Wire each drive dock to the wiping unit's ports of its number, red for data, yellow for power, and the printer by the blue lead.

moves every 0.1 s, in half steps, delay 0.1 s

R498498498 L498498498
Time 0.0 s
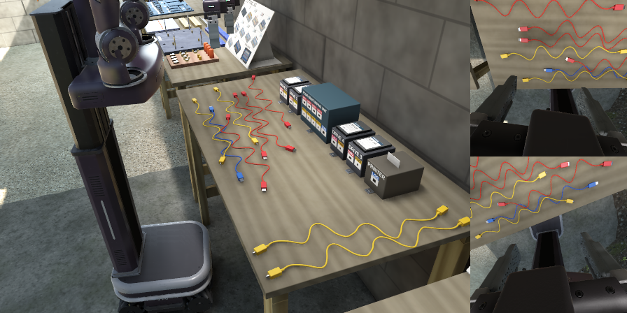C533 R478586545501600500509500400094e422495521 L487599628500600500510500400094e432500616

B501496503
B504485509
B508471518
B511459525
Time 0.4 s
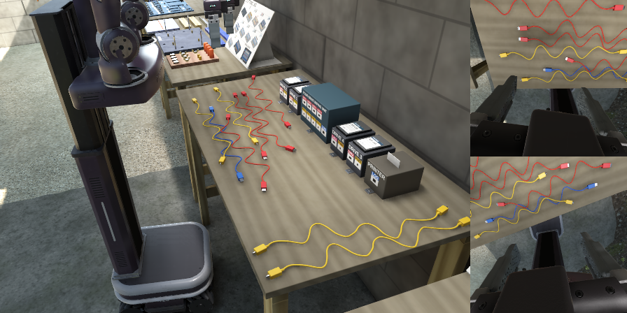C533 R479586545501600499511499401094e424495518 L487599627500600499512499401094e433500614

B514449531
L502498492 B516443535
B516442536
B515446534
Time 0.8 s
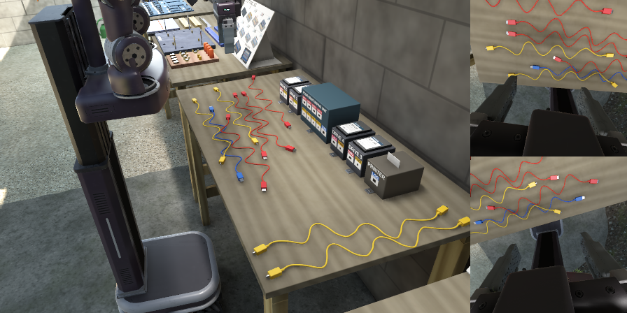C533 R489586529501600500520500402094e435495501 L489599612500600500521500402094e436500597

B514452530
B511463523
B506477514
B502490506
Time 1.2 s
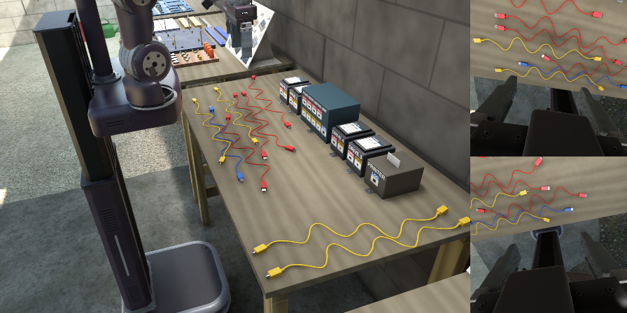C533 R500586519501600501528500404094e448495486 L493599602500600500529500404094e440500582

hold
hold
hold
hold
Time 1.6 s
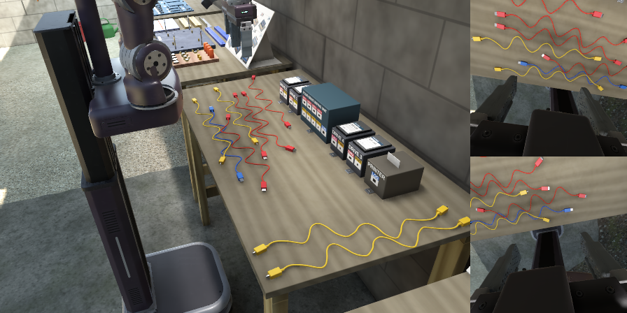C533 R499586520501600500529500404094e450495484 L491599603500600499529499404094e441500580

hold
hold
hold
hold
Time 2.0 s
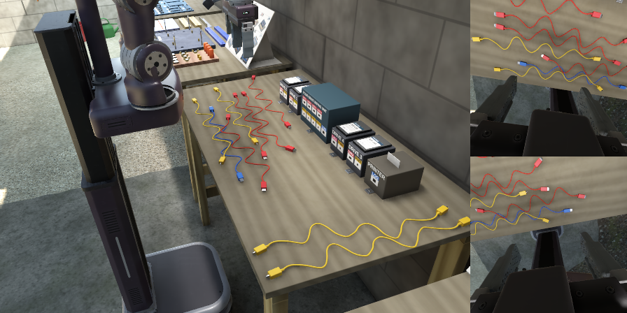C533 R500586519501600500529500404094e450495484 L492599602500600500529500404094e441500580

hold
R498506500e500508500 L498506500e500508500
R500520498e500520500 L500518498e500520500
R498532496e500534500 L498532496e500534500
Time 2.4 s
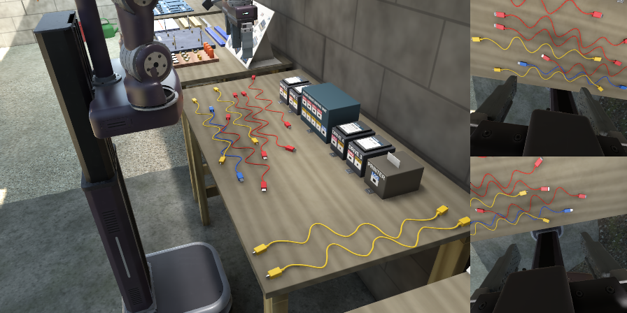C533 R499587520501600500529500404094e450496484 L492600602500600500529499404094e441501580

R498544498e500542500 L498544498e502542500
R498552500e504544504 L498552500e506546502
R498546500e502542502 L498546500e504544502
R498540498e500542500 L498540498e500542500
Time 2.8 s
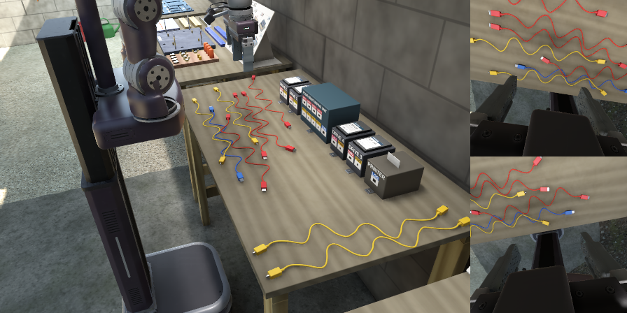C533 R499598519501600500529500404094e451504485 L492610602500600500529500404094e442510580

R498540498e500542500 L498540498e500542500
R498540498e500542500 L498540498e500542500
R498538498e500542500 L498538498e498542500
R498538498e500542500 L498538498e498542500
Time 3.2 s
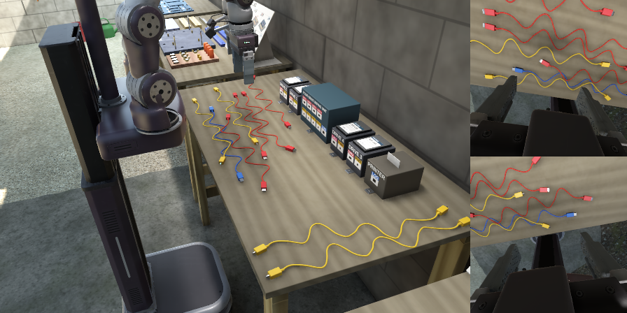C533 R499607519501600500529500404094e451513485 L492620602500600500529500404094e442519580

R498542498e500542500 L498542498e500542500
R498540500e500542500 L498540498e500542500
R498538500e498542498 L498536500e498540500
R498528498e496540496 L498528500e494538498
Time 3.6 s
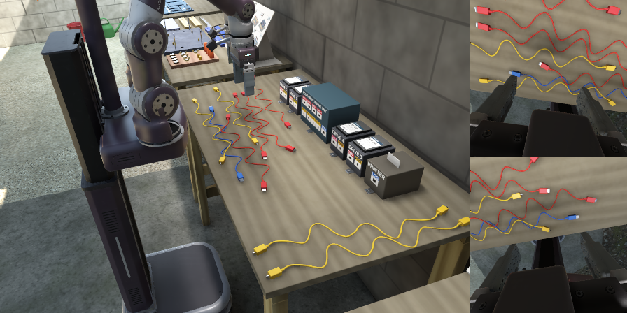C533 R499616520501600500529500404094e451522485 L492629602500600500529500404094e442528580

R498516498e496528496 L498518498e494528498
hold
L498498498
hold
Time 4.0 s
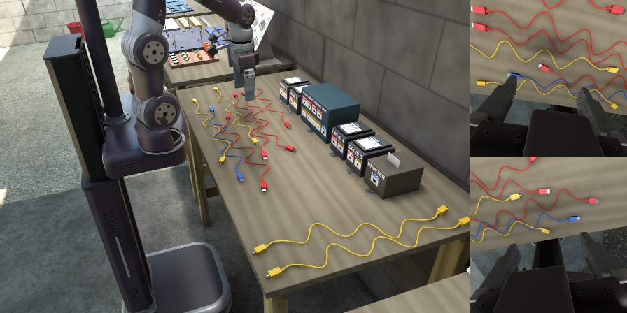C533 R499619519501600500529500404094e450528484 L492632602500600500529500404094e441534580

hold
hold
R504512490500500498460 L510508482502506498460
R510524480502500496460 L523518464502514494460
R517538468502500496460 L537530443502524490460
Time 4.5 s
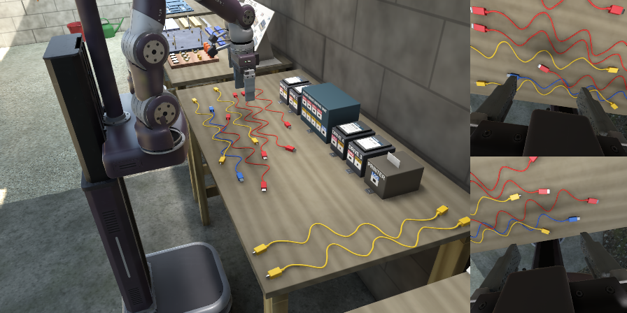C533 R500620519501600500529500404089e450528484 L493633601501600500528500404082e441534579

R523550460502500494474 L547538429502530488478
R529556455502500492500 L553542421502532486500
R529558453502500490500 L555544419500532486500
R529558451504500490500 L555542419500532486500
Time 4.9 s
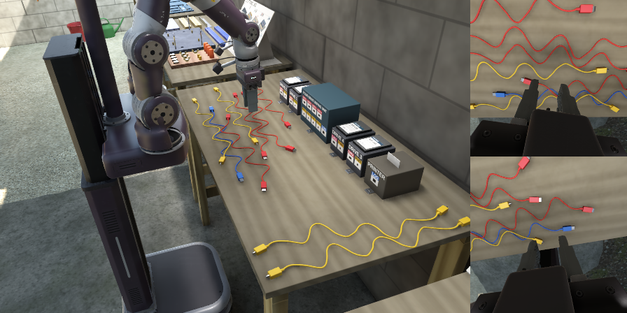C533 R505630511505600502528500404032e455529485 L502640587508600501508500400032e448536575

R529558451504498490500 L553544421500534486500
R529558453502498490500 L555542421498534484500
R527556455500500492500 L555542419496532484500
R523550460500500492500 L553542419496532486500
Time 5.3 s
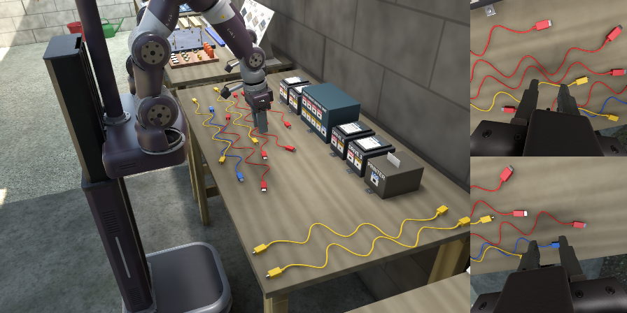C533 R512643501511599504529501404032e463533485 L514650570518598498484501401032e457542569

R519544466502500492500 L553544421494534486500
R516532474 L553544419494534486500
R510520482500500496500 L553542421494532486500
L551540425492532486500
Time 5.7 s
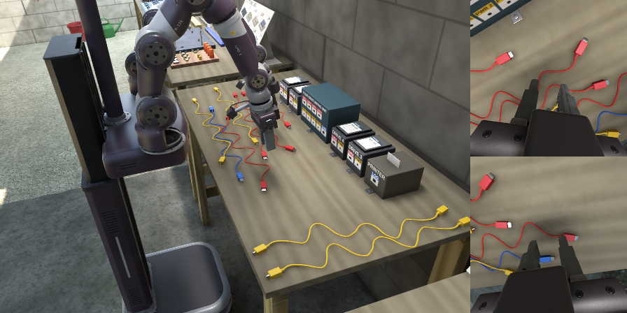C533 R517653494515599505529501404032e472537483 L526660552525596490460500408032e467551562

R498500498 L547536431492530488500
R498498500 L535526447494522490500
L523516466496514492500
L512506484496508496500
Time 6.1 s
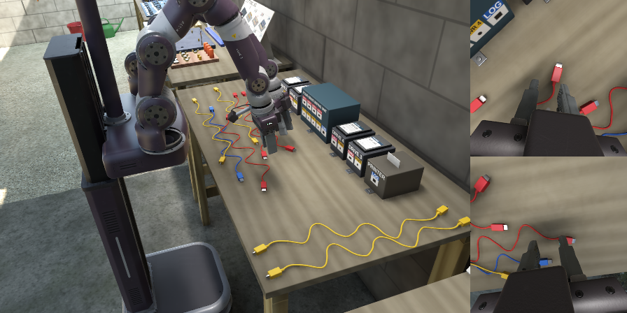C533 R517654492516599505529500404032e473538483 L535668538529594480442500418032e474561557

hold
hold
hold
hold
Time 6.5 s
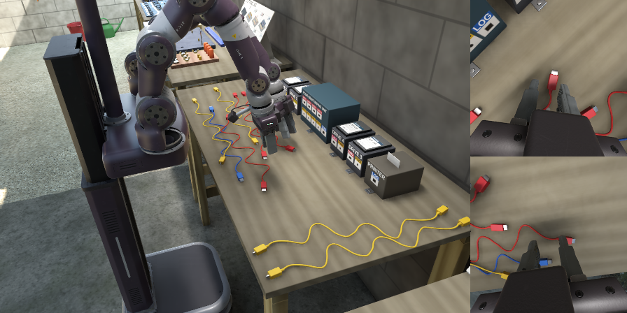C533 R517654492516599505529500404032e473538483 L537669536530593477440500420032e475563557

hold
R496496502 L498496500
hold
hold
L496498502
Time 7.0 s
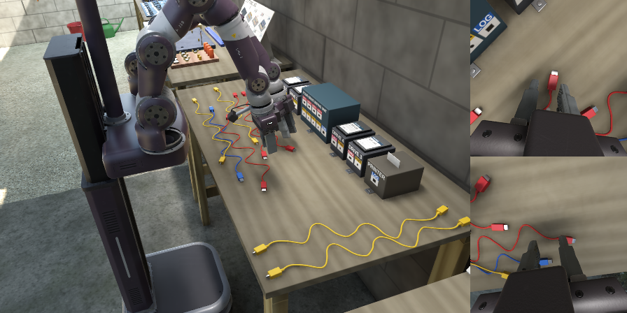C533 R517654493516599505529500404032e473537483 L537669536530593477440500420032e475563557

hold
L498502500
L496516494500502500500
L494528490500504500500
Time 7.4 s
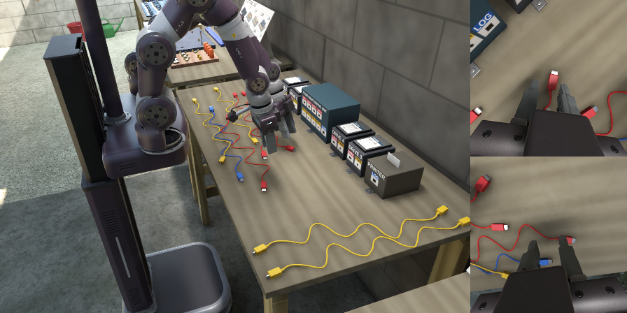C533 R517654493516599505529500404032e473537483 L537669536530593477439500420032e475563557

L494536488500506498500
L494540490
L494536494500502500500
L496526500500502500492
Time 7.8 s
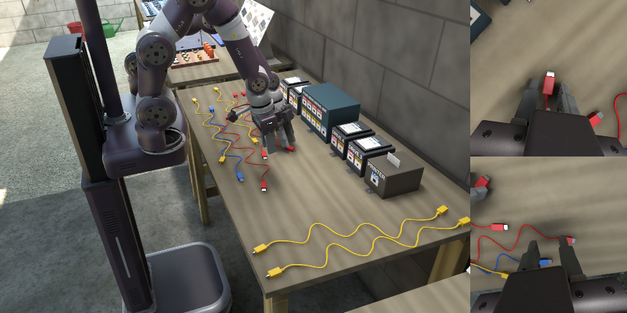C533 R517654493516599505529500404032e473537483 L536678533529593476437500422032e477569555

L498514502
L498504500
L498500500
hold
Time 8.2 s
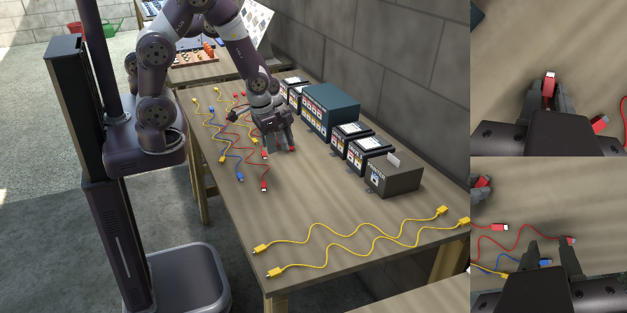C533 R517654493516599505529500404032e473537483 L536681533529593476436500423024e478572555

hold
L498498500500500500476
hold
hold
hold
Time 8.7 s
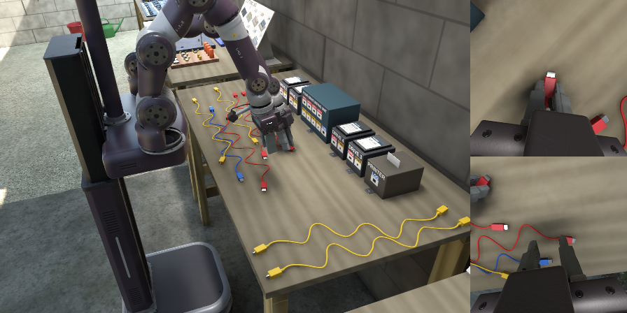C533 R517654493516599505529500404032e473537483 L536681533529593476436500423016e478572555

L498494502
L498476508500496500500
L496456516500492500500
L495434530500488500500
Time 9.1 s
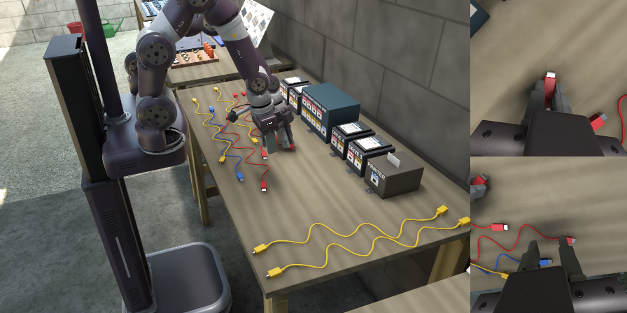C533 R517654493516599505529500404032e473537483 L536678534529593477438500421016e478570555

L493418544500482500500
L491412554502478500500
L491416560502476500500
L489422570500472502500
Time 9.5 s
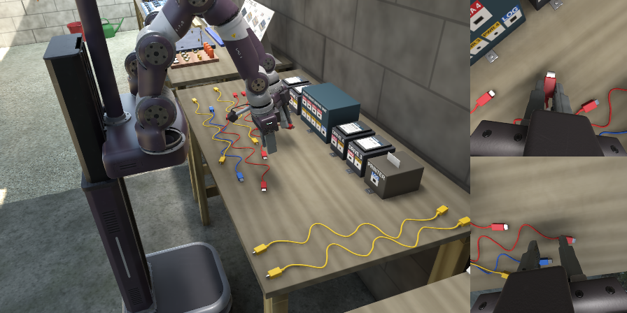C533 R517654493516599505529500404032e473537483 L535661544533593481449500414016e471557559

L487436578500468502500
L486456590500466500500
L486478598502466500500
L486500602502464500500
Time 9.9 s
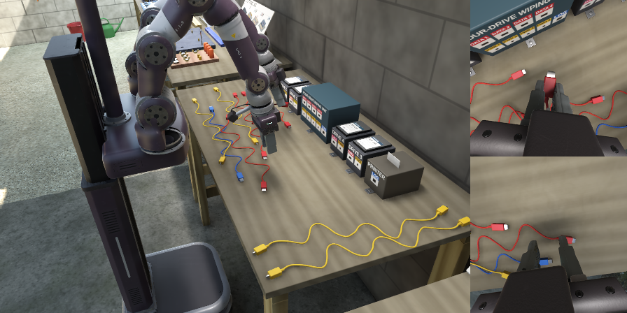C533 R517654493516599505529500404032e473537483 L533649561536592488471500404016e463547566

L486514602502462500500
L484528602502464502500
L484540598500466502500
L488550592500466500500
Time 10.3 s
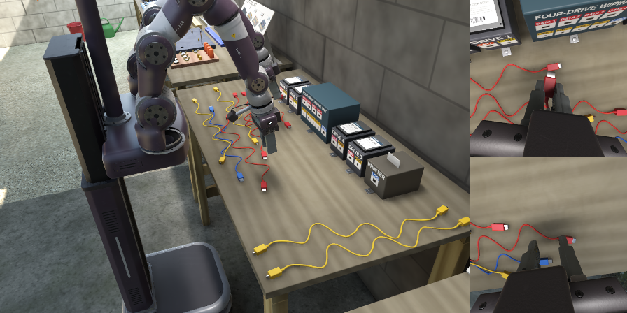C533 R517654493516599505529500404032e473537483 L531653583537593498496500400016e462547575

L490558586502468500500
L499554574502472500500
L507548564502476498500
L519542556502482498500
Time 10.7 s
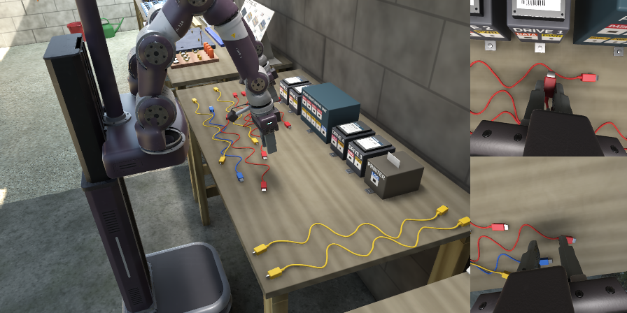C533 R517654493516599505529500404032e473537483 L530664599536593506518500402016e468555583

L529536547502486500500
L529528537502488500500
L521520528500492500500
L510510514500496498500
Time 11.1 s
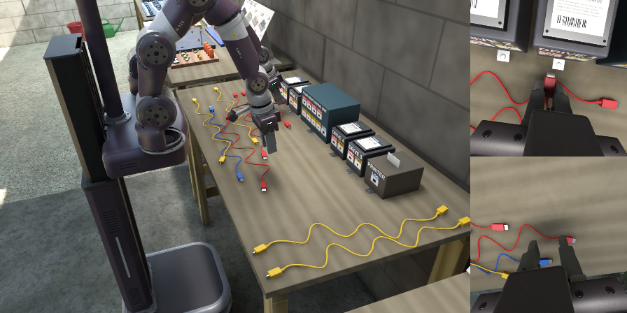C533 R517654493516599505529500404032e473537483 L536672609535593511528500404016e474563588

hold
L498498500
hold
L500498502
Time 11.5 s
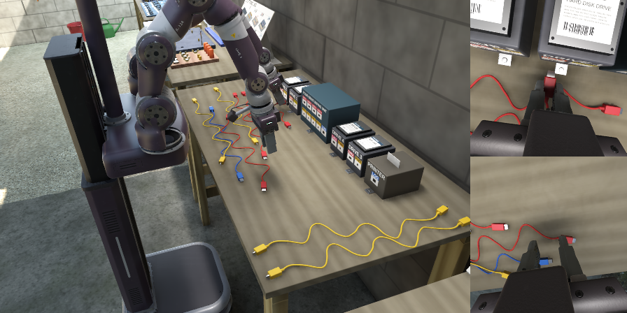C533 R517654493516599505529500404032e473537483 L537672610536593511529500404016e475565589

L510500504
L518502506
L520502506
L520500506
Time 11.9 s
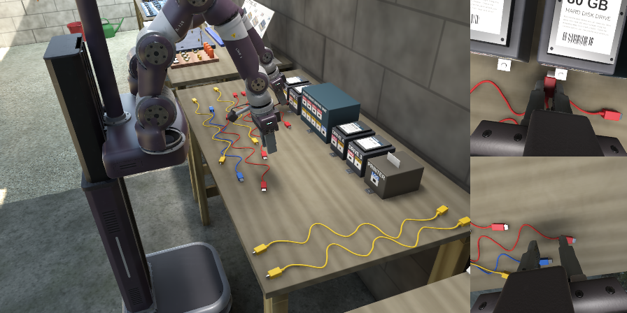C533 R517654493516599505529500404032e473537483 L540673611536593511529500404016e476567590

L520498508500500498500
L524498508500500496500
L532498511502498492500
L540498515504498490500
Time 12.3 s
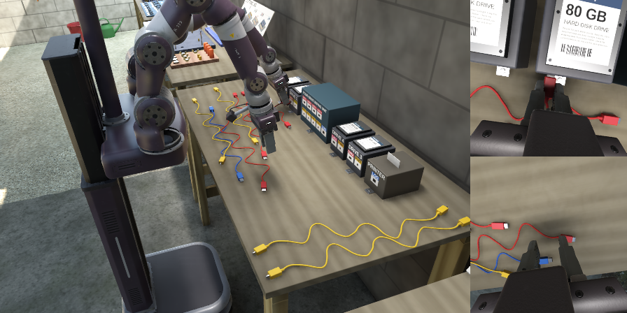C533 R516654492517598505529500404032e473537483 L542673611535593510529499404016e477569590

L540498515504500490500
hold
L536498513
hold
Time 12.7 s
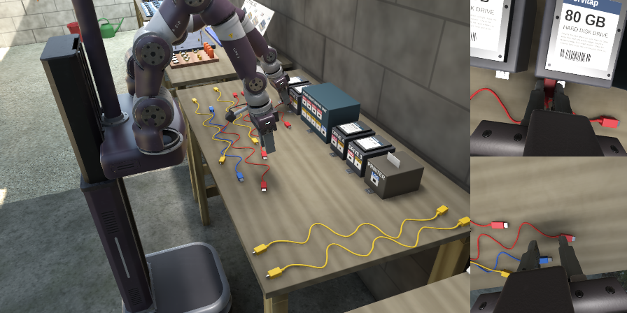C533 R516653492517598505529500404032e473537483 L543673612535593510529499404016e478571590

hold
L524498510
L514498506
L506498504
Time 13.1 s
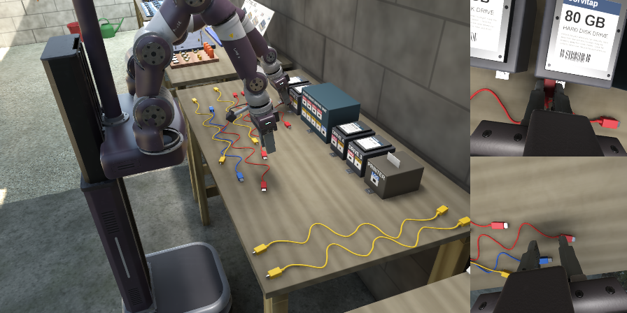C533 R516654492517598505529500404032e473538483 L543673612536593511530499404016e478571590

L502498500502500494510
L500496500502502494508
hold
hold
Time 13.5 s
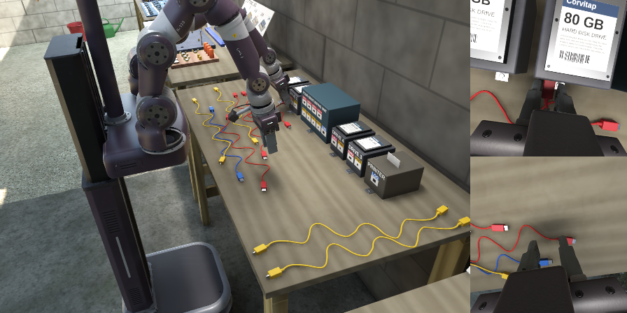C533 R517654493516599505529500404032e473537483 L544673612539591512529500404024e477569590

R496498498500502500500 L496496498500500500500
R498500490500508500500 L494488498
R498502482500518502500 L488478496
R497504470500528502500 L478466488500506500500
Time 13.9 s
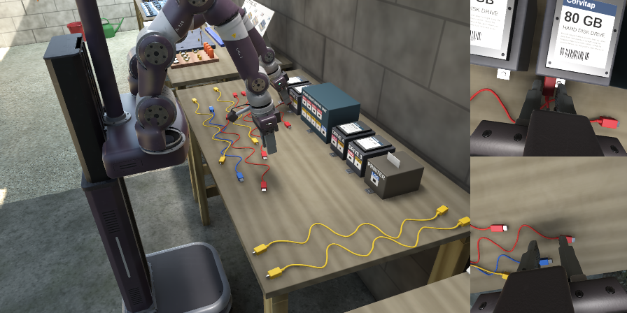C533 R517654491516599504525500403032e473537483 L543671612539591512529499404024e476568590

R497504462498534504500 L468462481500512500500
R497504460498536504500 L466468475500516500500
R497504460498536504500 L467478473500520500508
R497506460500538504500 L476486474500524502500e486480496
